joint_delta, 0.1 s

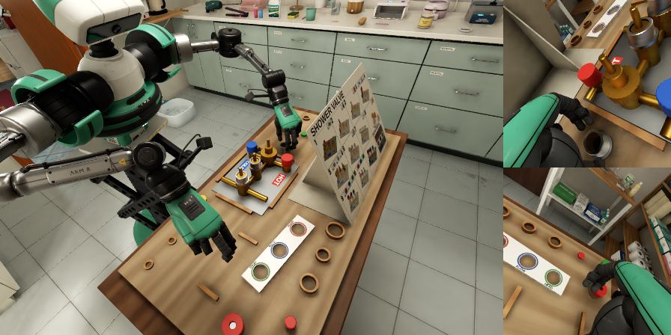R joints 127 73 -117 115 62 -71 71, 537 -336 141, 0 1 -100, 91 -42 0, 69, tips 15 4 124, 24 89 126, 7 88 125, -10 40 66, -21 39 60. L joints 92 52 -91 98 84 -46 1, 570 136 51, -1 0 -100, -71 71 0, 47, tips 15 -16 124, 24 -78 125, 6 -78 126, -10 -40 66, -21 -39 60. Torso joints 204. Base. Camera 738 -545 604, -30 66 -69, 94 34 -8

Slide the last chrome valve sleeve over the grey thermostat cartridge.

R499500500500500501500500t500500500i500500500l500500500 L491497490495493517499499t500500500i500500500m500500500r500500499l500500499 B500500500
